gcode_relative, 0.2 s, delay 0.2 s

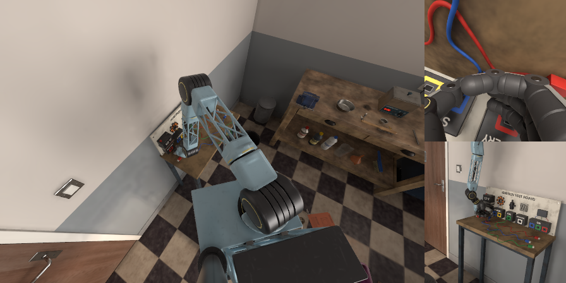R 663 314 22, 54 34 -77, -78 55 -30, 27, tips 0 -54 176, 30 -25 126, 0 -4 168, -30 -2 169. Base. Head -13 58. Camera 7 188 1138, 51 -11 -85, -22 -98 0

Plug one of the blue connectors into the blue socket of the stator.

G91 G1 X0.1 Y-0.5 Z-0.8 A0.0 B0.0 C0.0 S27.5
